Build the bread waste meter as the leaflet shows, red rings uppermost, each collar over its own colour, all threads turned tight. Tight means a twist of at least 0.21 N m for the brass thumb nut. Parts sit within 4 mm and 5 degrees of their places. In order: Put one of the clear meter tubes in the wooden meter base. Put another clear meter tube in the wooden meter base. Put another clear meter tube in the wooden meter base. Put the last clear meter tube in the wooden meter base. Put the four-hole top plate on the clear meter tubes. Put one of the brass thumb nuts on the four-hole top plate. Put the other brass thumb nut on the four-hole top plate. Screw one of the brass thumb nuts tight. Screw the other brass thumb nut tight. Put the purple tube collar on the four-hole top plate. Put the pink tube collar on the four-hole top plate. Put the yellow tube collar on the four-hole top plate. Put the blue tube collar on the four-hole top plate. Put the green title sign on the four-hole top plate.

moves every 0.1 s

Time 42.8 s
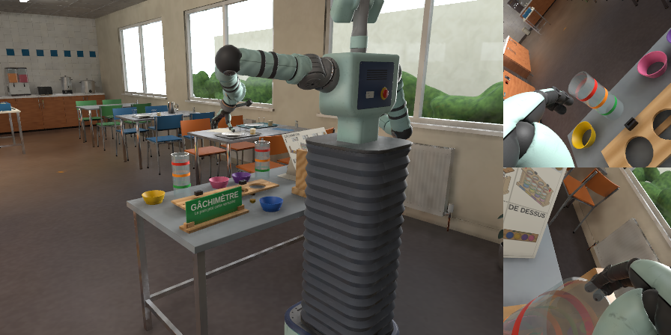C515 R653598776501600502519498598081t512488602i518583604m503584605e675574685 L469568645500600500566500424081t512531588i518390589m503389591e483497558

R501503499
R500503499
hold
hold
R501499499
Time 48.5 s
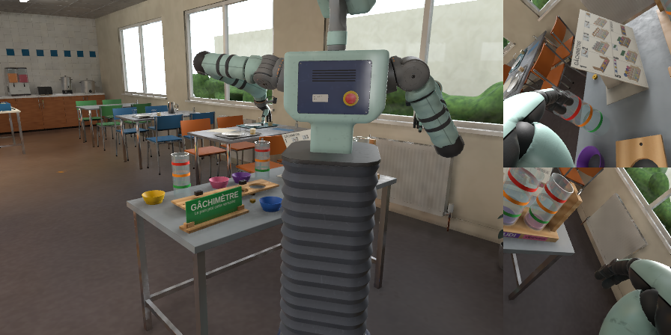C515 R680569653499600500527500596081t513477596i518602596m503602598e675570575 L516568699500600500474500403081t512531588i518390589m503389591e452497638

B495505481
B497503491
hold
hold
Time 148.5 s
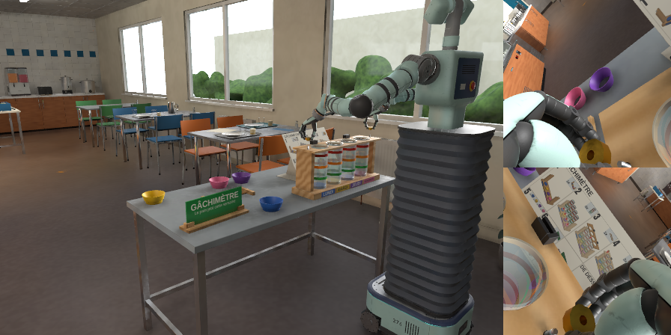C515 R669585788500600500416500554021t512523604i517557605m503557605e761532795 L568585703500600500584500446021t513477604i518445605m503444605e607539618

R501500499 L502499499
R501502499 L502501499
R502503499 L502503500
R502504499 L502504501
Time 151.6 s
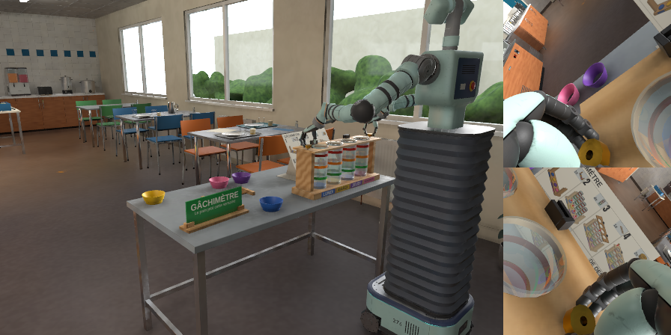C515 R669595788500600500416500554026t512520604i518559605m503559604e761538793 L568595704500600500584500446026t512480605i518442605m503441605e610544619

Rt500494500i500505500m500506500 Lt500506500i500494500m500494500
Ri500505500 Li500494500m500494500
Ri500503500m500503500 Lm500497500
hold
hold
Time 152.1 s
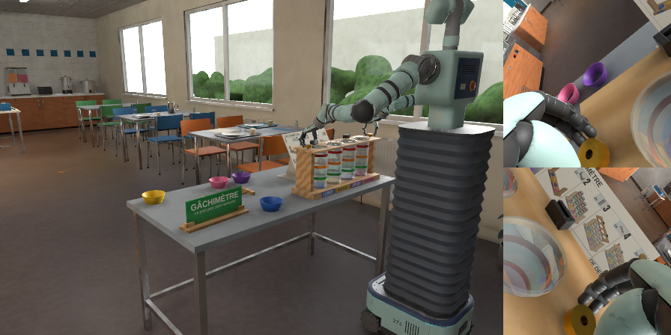C515 R669595788500600500416500554036t512515604i518564605m503564605e761538793 L569595704500600500584500446037t512485605i518436605m503436605e610544619

R501500501m500500501 L500500499
R501501501500497500500 L499501497500499500500
R501501500500479500500 L499500497500496500500
R502500499500460500500 L500499499500492500500
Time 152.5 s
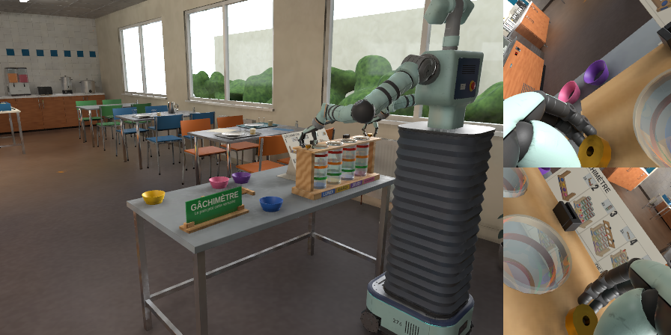C515 R669596788500600500409500542037t512515604i518564605m503564605e761535794 L568596703500600500586500448037t512485605i518436605m503436605e610545619

R502499500500455500500 L502498500500491500500
R501498501499457500500 L502498500500491500500
R501497501499460500500e482467511 L501499500500492500500
R501497502500462500500e483484505 L500499500500492500500
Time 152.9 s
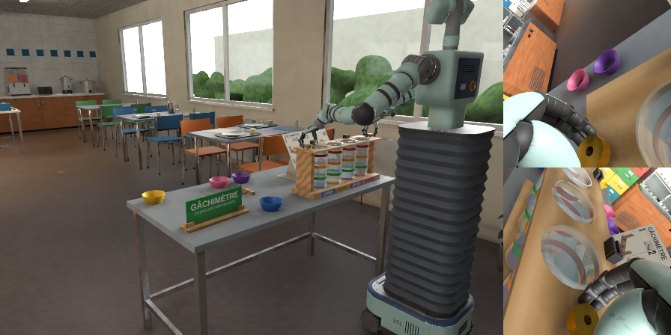C515 R670596788501600500403501477037t512515604i518564605m503564605e757521799 L568596703500600500592500460037t512485605i518436605m503436605e611547622

R500497501500461501500 L501498499500492501500
R500497499499456501500 L501498499500491501500
R501498499499452500500 L501498499500491500500
R501498499499450500500e460509493 L501498500500490500500
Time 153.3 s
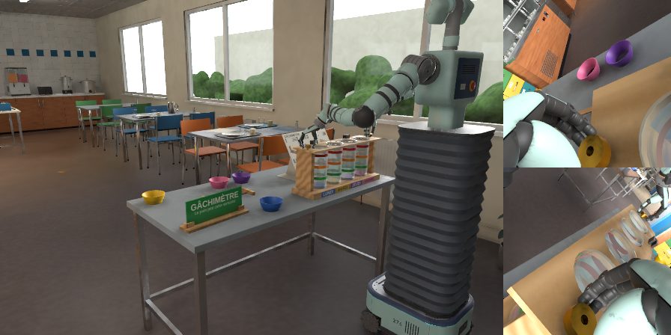C515 R669596788500600501430500428037t512515604i518564605m503564605e749525798 L568596703500600500596500472037t512485605i518436605m503436605e612550624

R500499499500449500500 L501499500499490500500
R500499499501450499500 L501500499499490500500
R500498499501450499500 L501499499500490500500
R501498499501449499500 L501498499500490500500
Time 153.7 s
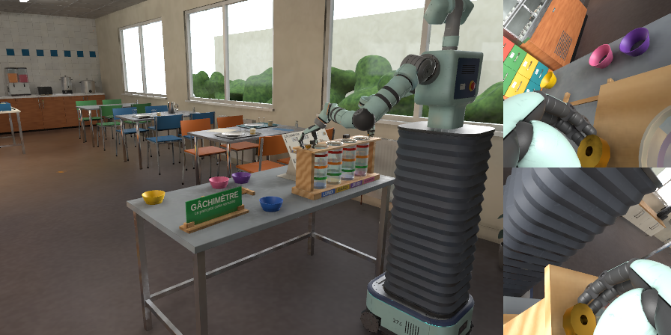C515 R669596788499600499510499400037t512515604i518564605m503564605e729527792 L568596703500600500599500489037t512485605i518436605m503436605e614554628

R502499499501449499500 L501498499500490500500
R502498499502450499500e463495482 L501498499500490501500
R501498500502450499500 L502498500500490501500
R502498501502449499500 L502498500500490500500
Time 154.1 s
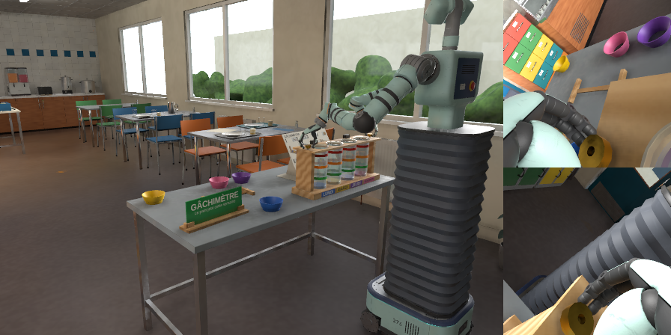C515 R669596788499600499570500429037t512515604i518564605m503564605e714526785 L568596703500600500600500502037t512485605i518436605m503436605e616557633

R502499500502449500500 L502498500500490500500
R502499500502450500500 L502498500500490500500
R502498501502450500500 L502498500499490500500
R502498501501450500500 L501498500499490501500e503504513
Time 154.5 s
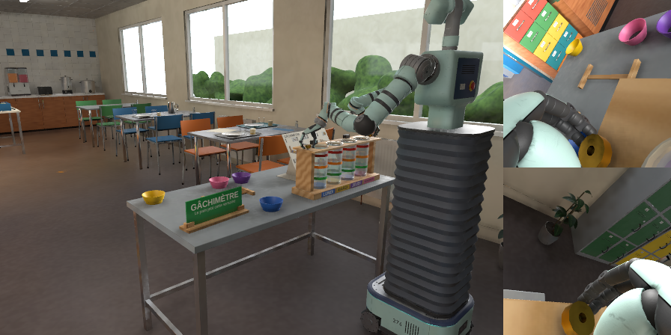C515 R669596788500600499600500509037t512515604i518564605m503564605e714527784 L568596703501600500598499520037t512485605i518436605m503436605e618560638

R501499500501453500500 L502498501500490501500
R501499499501470500500
R502499500501490500500
hold
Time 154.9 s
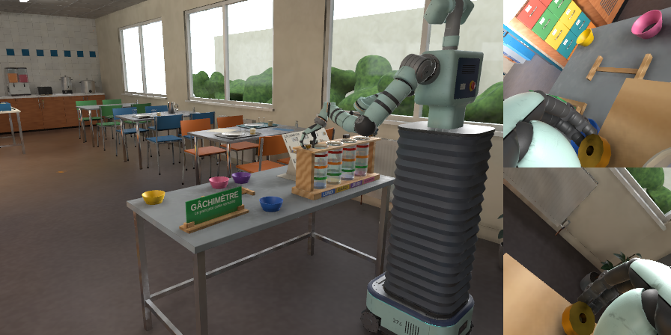C515 R669596788500600500585500552037t512515604i518564605m503564605e718530785 L568596703500600500596500529037t512485605i518436605m503436605e619561641

R501499499500500500500 L500499499500499500500
hold
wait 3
R501498500 L502498500
L502498500
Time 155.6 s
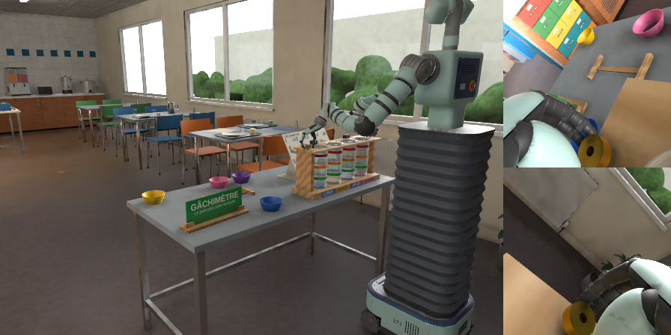C515 R669596788500600500585500553037t512515604i518564605m503564605e718530785 L568596703500600500596500530037t512485605i518436605m503436605e619561641

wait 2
Rt501504501i500495500m500494500 Lt501493500i500505500m500505500
hold
Rt500505500i500495500m500494500 Li500505500m500505500
Rt500505500i500495500m500496500 Lt500496500i500505500m500505500
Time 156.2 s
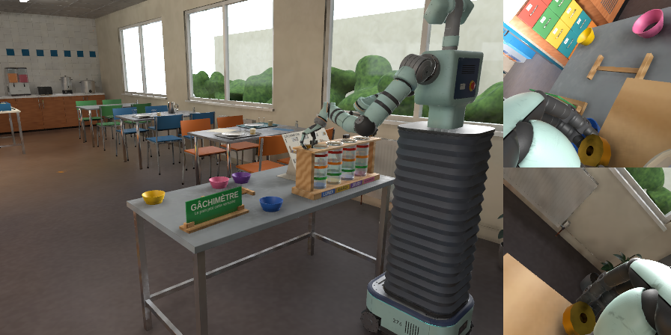C515 R669596788500600500585500553028t513518605i518559605m503558606e718530785 L568596703500600500596500530027t513480605i518440605m503441605e619561641

Rt500503499i500498499m500499499 Lt501489497i500507498m500502499
Rt501512497i500493498m500497498 Lt501480493i499512496m500504498
Rt502522493i500486496m501493497 Lt502478493i499514496m501505498
Rt503529488i499480493m501490496 Lt502478493i499515496m501507498
R502498500500510500500t504529488i499480493 L501498499500510500500t502476491i499517495m501508498
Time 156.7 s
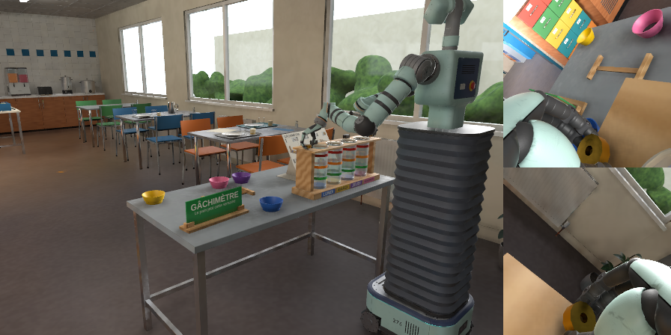C515 R669596788500600500585500553021t512523604i518557605m504555604e718530785 L568596703500600500596500529022t513477604i518442605m504443605e619561641

R502498500500530500500t503528489i499480493m500490497 L501498499500530500500t502477491i499516495
R501498499500545500500t504525490i499482494m500492497 L501498499500545500500
R501498499500550500500t504523491i499485495m500493498 L501498498500551500500t501477492m500507498
R502499499500551500500t503519494i499488497m500495499 L501498499501552500500t501479493i500514496m500506498e481460462
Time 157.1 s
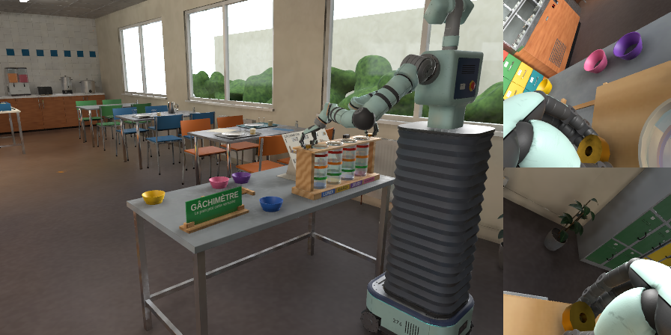C515 R669596788500600500600500496020t513523604i517557605m503554604e712526783 L568596703500600499596500471022t514477604i517442605m504443605e612550624

R502498500500551500500t501515495i500490497m500497499 L502498499501552499500t500481493i500513496m500505498
R502498500500550500500t501513497i500492498m500498499 L502498499500551499500t500482494i500511497m500504498
R502499500500549501500t501510497i500493498m500498499 L502498499501549499500t500484495i500510497
R502498500500548501500t501508499i500495499m500499500 L501497499501548499500t501485496
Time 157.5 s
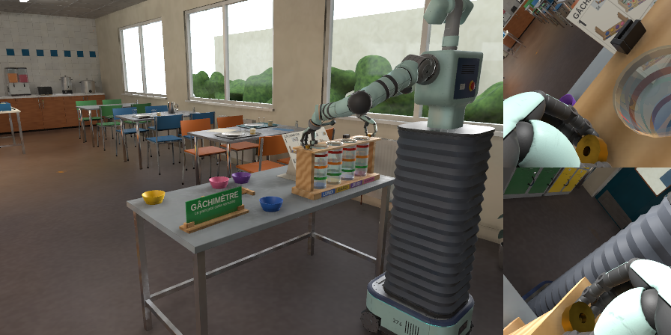C515 R669596788500600500568500427021t513522604i518557605m503555605e715526785 L568596703500600499547499412021t513476604i518443605m503442605e605533616

R503498499499547500500t501507499 L500497499501548500500m501506498
R502499499499548501500t501511497i499493498e534500518 L500497500501549500500t501484495i499511497
R502499499500549501500t502512497 L501497501501550499500t500483495i499512497
R502498499500550501500t502511497 L501497501501551499500
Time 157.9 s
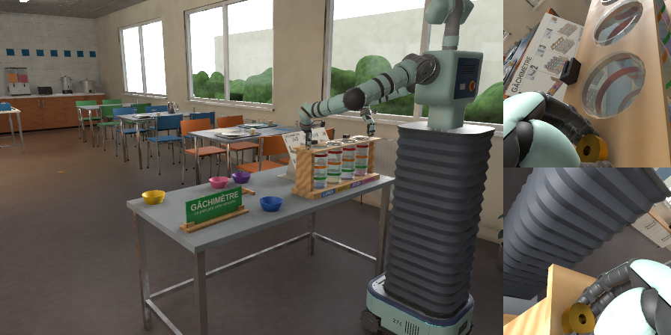C515 R669596788500600501500501400022t512521604i518556605m503555605e731526793 L568596703500600499475499403021t513476604i518443605m503442605e601533624

R502499499499550501500t503512497m500498499 L501497501501551499500
R502499499499550501500t503514496 L502497501501551500500
R502498499500550501500t503515496i500493498e539489508 L502497501501551500500t501485495i499510497
R502498499500548501500t503516496i500492498m501497499 L502497501500549500500
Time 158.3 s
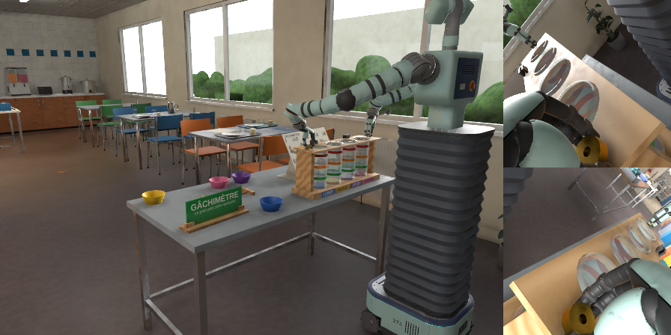C515 R669596789501600500429501429021t512521604i518556605m503554605e750524798 L568596702500600501414500448022t513477604i518443605m503443605e598534646

R502499499500542501500i499491498 L503497501499544500500t501485496i499508498m500505499
R502499498500537501500 L503497501499538500500m500504499
R502498496500535501500m500497499e509496501 L503497501500536500500
R502499496500536501500t502514496e519526493 L503497501500538500500t499485496i500507498m501503499
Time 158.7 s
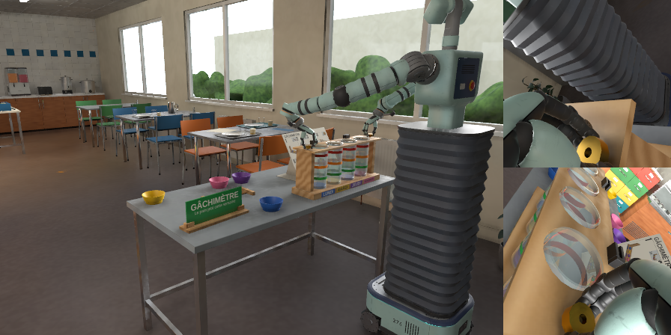C515 R669596789501600500402501482021t512522604i517556605m504555605e756517800 L568596703501600501400501507022t514478605i518443605m503444605e599532665

R502499497500538500500t504512497i500493498m500497499e518540488 L503497501499539501500t498487496i500506498m501502499
R502499498500543500500t505511497i500494498m500498499 L504497500499543501500t498488496
R501499498501548501500 L503497500500548500500
R501498498502550501500 L503497500500551500500t498486496e500501498
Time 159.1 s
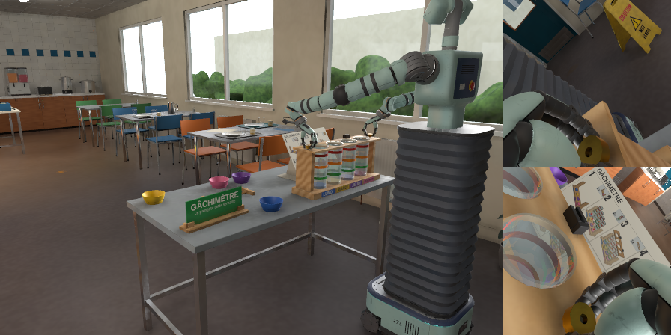C515 R669596789501600499407501537022t512522604i518557605m503555605e761534795 L568596703500600500419500559022t514478604i518443605m504443605e601532672

R501498498501551500500t504514496i499491498m500496499 L503497500500551501500t499482494i499510497m500504498e494495489
R500498498501552500500t504518495i499488497m500495499 L503497499500551500500t499479493i499512496m500506498
R500498498501551499500t504519494m501495498 L503497499499551499500t499479493
R501498499501550499500t505518495i500489497e461535467 L504497499500551500500t499478492i499513496m500506498e498509476
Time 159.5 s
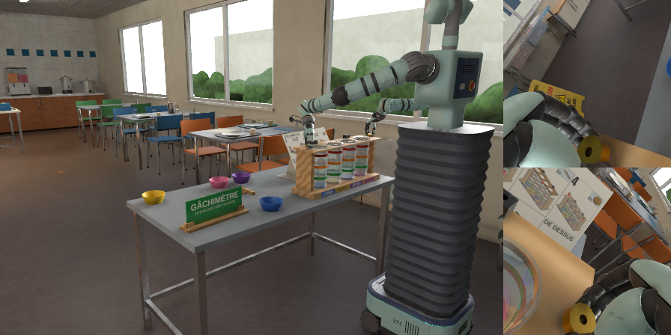C515 R669596789499600499469501595021t511522604i517556605m503555605e750549785 L567596703500600500494500600021t515477604i518443605m503443604e599532664

R501498499501550499500t505516495i500490497 L504497499500551500500
R501498498501535499500t505515496i500492498m500497499 L503497498500536500500t498480493i499512496
R501498498501514498500t505513496i499493498m500498499 L503497498500515500500
Rt505512497m500497499 Lt497482494i499511497m500505499
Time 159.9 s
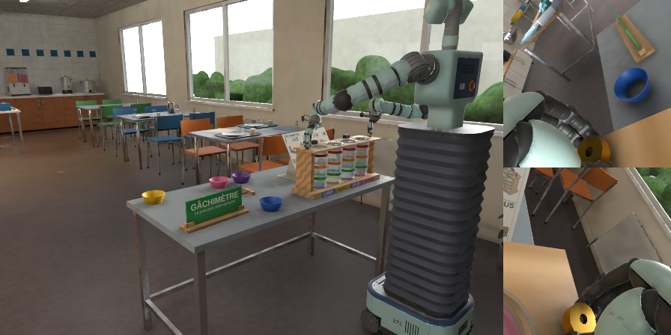C515 R669596788499600499519501598021t512522604i518557605m503555605e739560771 L568596703500600500544500590021t515477604i518443605m503444604e599536655

R502498499501500499500t505511497 L503497499t496483495i500510498m500504499
Rt505513497i500492498 Lt496484495i500509498
R502498499500500500500i500491498m500496499 L502498499t496485496
hold
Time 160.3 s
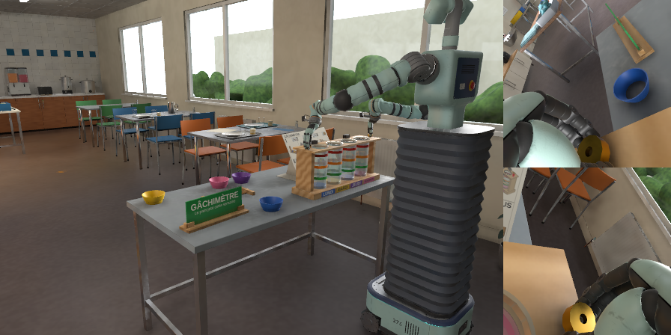C515 R669596788500600500520500598022t513522604i517557605m503555605e739560771 L568596703500600500544500590022t514477604i519443605m503443605e599536655

R501498499
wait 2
Rt502507499i500495499m500498500 Lt498492498i499504499m500502499
Rt500501500i500501500m501500500 Lt500501500i500501500m500501500
Rt500499500m500501500 Li500499500m500499500
Rt500499500i500502500m500502500 Lt500501500i500498500m500498500
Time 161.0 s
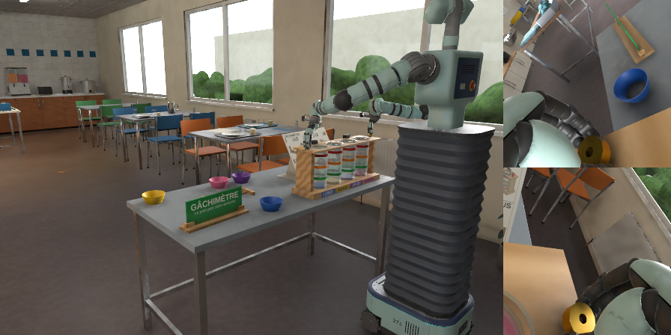C515 R669596788499600500520500598024t512521605i518559606m503556605e739560771 L568596703500600500544500590025t514479605i519442606m503442605e599536655

Rt501498500i500502500m500502500 Lt499502500i500498500m500497500
Rt501497500i500502500m500503500 Lt499502500i500497500m500497500
Rt500495500i500505500m500506500 Lt499506500i500495500m500495500
Ri500503500 Li499496500
Lt499503500
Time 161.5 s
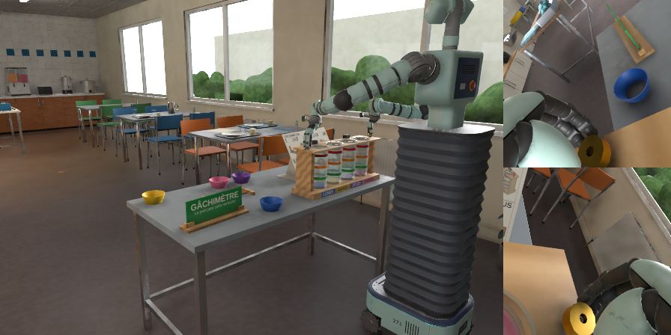C515 R669596788500600500520500598032t513517605i518563606m503561605e739560771 L568596703500600500544500590033t513483605i519438606m503438605e599536655

hold
hold
Re499502497
R502499499500488500500e509497507 L501497499500488500500
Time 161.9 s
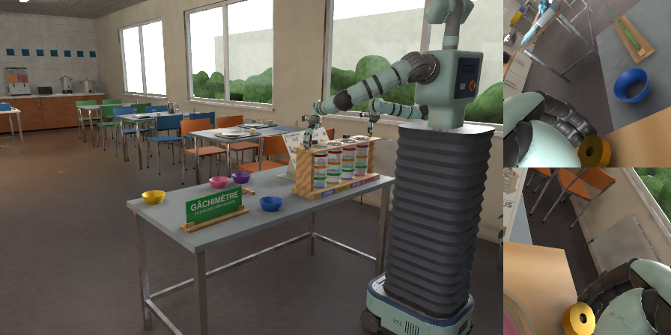C515 R669596788500600500517500598035t513515605i518563606m503563605e739561770 L568596703500600500542500591037t513485605i518436606m503436605e599536655

R501498499500468500500 L501498499500467500500
R501498501500454500500 L502497501500454500500
R502499502500449500500 L502497502500450500500
R503498501499448500500 L501497500500450500500
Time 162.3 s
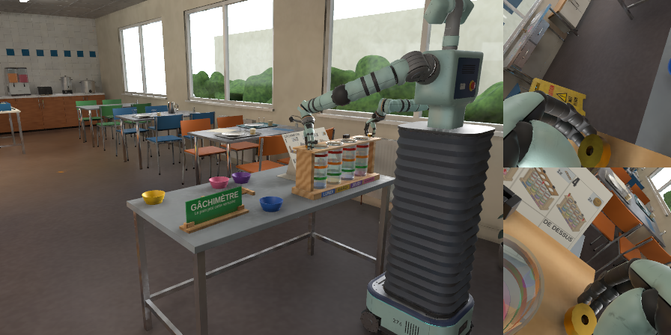C515 R669596788501600501451500587036t513515604i518563606m503563605e751549785 L568596703500600500474500596037t513485605i518436606m503436605e599531666

R502498499499449500500e530461527 L501497499500450500500
R502498498499449501500 L502498499500450500500
R502497498498448501500 L501498498500450500500
R501497499498451500500 L501498498500453500500
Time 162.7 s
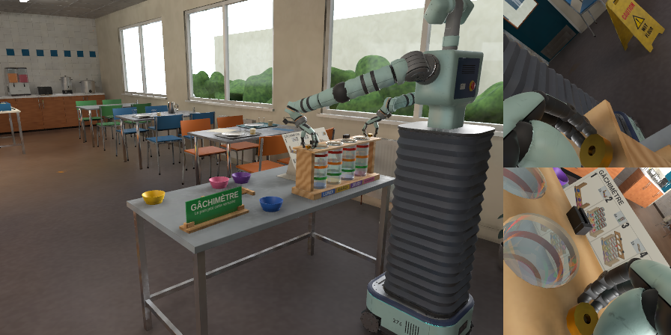C515 R670596788501600501404501527036t513515604i518563606m503563605e761533795 L568596703500600500414500550037t513485605i518436606m503436605e600529673

R501498500499456501500 L501498498500457500500
R501498501499458501500 L500498498500459500500
R500497502499461500500e483477507 L501499498500461500500
R499496502499462500500e488504499 L501499498501462500500
